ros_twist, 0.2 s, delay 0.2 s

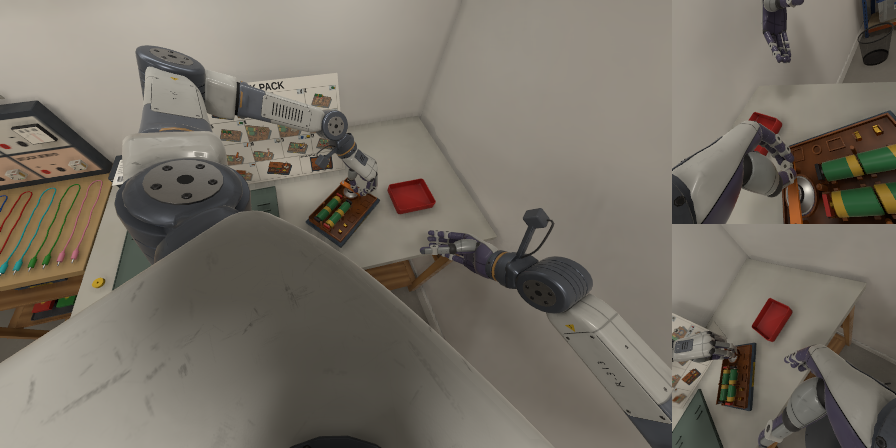R 412 63 146, -43 80 -41, 79 12 -61, 96, tips 15 -12 123, 21 106 124, 4 106 125, -13 107 122, -28 104 102. L 451 323 67, 0 0 -100, -43 90 0, 9, tips 16 -35 124, 23 -56 125, 7 -60 125, -10 -40 61, -21 -40 55. Base. Head 47 60. Camera 95 49 632, 33 36 -87, 74 -68 0

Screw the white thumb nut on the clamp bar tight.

right_twist: {linear: {x: 0.000, y: 0.000, z: 0.000}, angular: {x: 0.00, y: 0.00, z: 0.00}}
right_gripper: {position: 0.096}
right_thumb: {thumb_x: 0.000, thumb_y: 0.000, thumb_z: 0.000}
right_index: {index_x: 0.000, index_y: 0.000, index_z: 0.000}
right_middle: {middle_x: 0.000, middle_y: 0.000, middle_z: 0.000}
right_ring: {ring_x: 0.000, ring_y: 0.000, ring_z: 0.000}
right_little: {little_x: 0.000, little_y: 0.000, little_z: 0.000}
left_twist: {linear: {x: 0.002, y: 0.004, z: -0.001}, angular: {x: 0.00, y: 0.00, z: -1.76}}
left_gripper: {position: 0.000}
left_thumb: {thumb_x: 0.000, thumb_y: -0.007, thumb_z: -0.005}
left_index: {index_x: 0.000, index_y: 0.004, index_z: -0.005}
left_middle: {middle_x: -0.003, middle_y: 0.010, middle_z: -0.006}
left_ring: {ring_x: 0.000, ring_y: -0.003, ring_z: -0.005}
left_little: {little_x: -0.001, little_y: -0.003, little_z: -0.007}
cmd_vel: {linear: {x: 0.000, y: 0.000}, angular: {z: 0.00}}
head: {pan: 0.00, tilt: 0.00}
